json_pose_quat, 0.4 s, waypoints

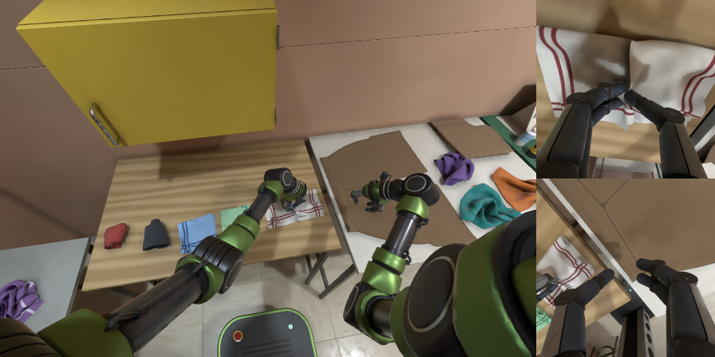R 463 -420 909, 21 -1 -98, -54 -84 -11, 30, tips 0 -24 145, 12 23 147, -12 23 147. L 549 -184 799, 0 0 -100, 11 -99 0, 0, tips 0 6 142, 12 -8 144, -12 -9 145. Base. Head -9 54. Camera 106 -13 1653, 57 -9 -82, -15 -99 0
{"right": {"position": [0.463, -0.420, 0.909], "rotation": [0.027, -0.953, 0.284, -0.103], "gripper": 0.030, "thumb": [0.000, -0.024, 0.145], "index": [0.012, 0.023, 0.147], "middle": [-0.012, 0.023, 0.147]}, "left": {"position": [0.549, -0.184, 0.799], "rotation": [0.001, -0.999, -0.054, 0.000], "gripper": 0.000, "thumb": [0.000, 0.006, 0.142], "index": [0.012, -0.008, 0.144], "middle": [-0.012, -0.009, 0.145]}, "base": [0.000, 0.000, 0.000], "head": [-0.152, 0.951]}

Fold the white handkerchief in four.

{"right": {"position": [0.463, -0.419, 0.910], "thumb": [0.000, -0.024, 0.146]}, "left": {"position": [0.547, -0.183, 0.825], "rotation": [0.001, -0.999, -0.050, 0.001], "thumb": [0.000, 0.001, 0.140], "index": [0.012, -0.003, 0.143], "middle": [-0.012, -0.003, 0.143]}, "head": [-0.152, 0.949]}
